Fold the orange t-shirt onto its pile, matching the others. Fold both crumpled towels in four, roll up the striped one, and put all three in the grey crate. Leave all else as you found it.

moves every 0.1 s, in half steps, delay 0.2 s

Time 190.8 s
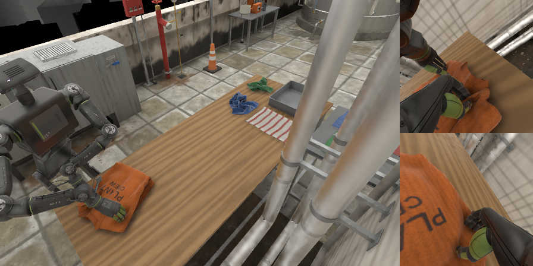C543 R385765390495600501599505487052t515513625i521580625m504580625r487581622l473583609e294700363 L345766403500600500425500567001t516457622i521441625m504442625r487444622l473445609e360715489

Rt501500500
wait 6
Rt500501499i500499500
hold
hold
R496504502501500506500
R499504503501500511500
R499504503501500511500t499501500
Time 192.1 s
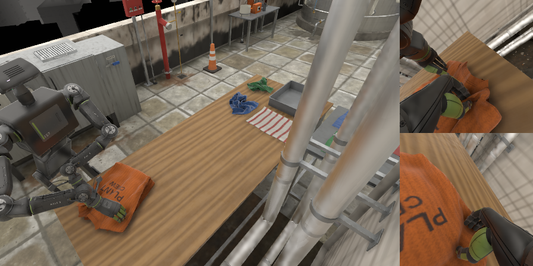C543 R385766390494600501599506487052t515513624i521580625m504580625r487581622l473583609e295700363 L345767403500600500425500567001t516457622i521441625m504442625r487444622l473445609e360715489

R498506501501500511500t499501501
hold
Rt500501501i501500501
hold
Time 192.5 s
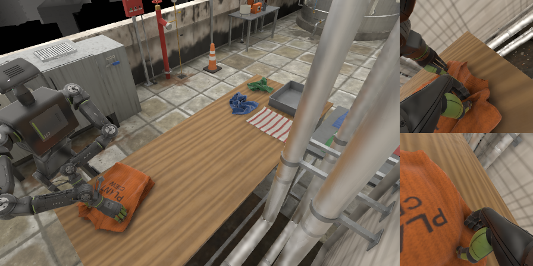C543 R385766390487599501598513487052t515513624i521580625m504580625r487581622l473583609e298699364 L346767403500600500425500567001t516457622i521441625m504442625r487444622l473445609e360715489

hold
Rt500504499i499497499m500499500r500494500l500494500
Rt501510499i499494499m500497500
Rt501516498i499492499m500496500r500495500l500495500
R495506503t501511499m500497500r500496500l500497500
Ri500495500m500497500r500495500l500496500
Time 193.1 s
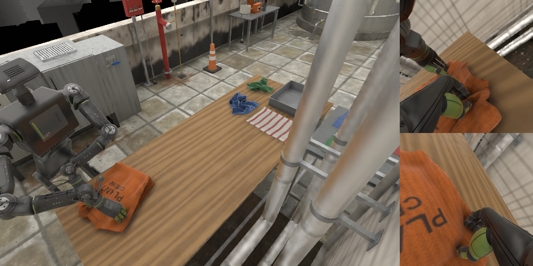C543 R385766389488599501598513487044t515518624i521577625m504577625r487576622l473577609e298699364 L345767403500600500425500567001t516457622i521441625m504442625r487444622l473445609e360715489

Rt500502500i500496500m500497500r500495500l500495500
R495506503t500501500r500496500l500496500
Rt500499500i500498500m500499500r500499500l500499500
Rt500496500i500501500m500501500r500504500l500504500
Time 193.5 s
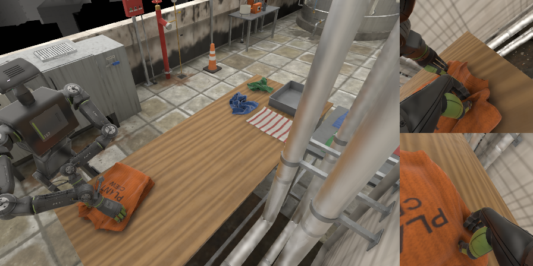C543 R385766390488599501598512487033t516525624i521573625m504573625r487570622l473571609e298699364 L346767403500600500425500567001t516457622i521441625m504442625r487444622l473445609e360715489

Rt500494501i500502500m500502501r500506500l500506500
Ri500502500l500505500
Rt500496500
R493506503t500501500r500497500l500497500
